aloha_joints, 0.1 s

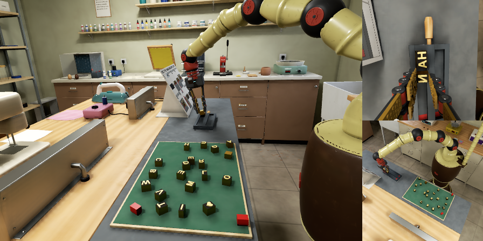R joints 24 54 12 54 -7 70 55, 692 -336 65, -20 -4 -98, -95 -24 21, 23. Torso joints 255. Base. Camera 246 771 400, 43 -84 -32, -89 -45 -4
[0.425, 0.935, 0.217, 0.938, -0.130, 1.216, 0.953, 0.18, 0.255, 0.000, 0.000, 0.000]

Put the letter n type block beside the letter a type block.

[0.425, 0.939, 0.223, 0.940, -0.131, 1.204, 0.955, 0.13, 0.255, 0.000, 0.000, 0.000]
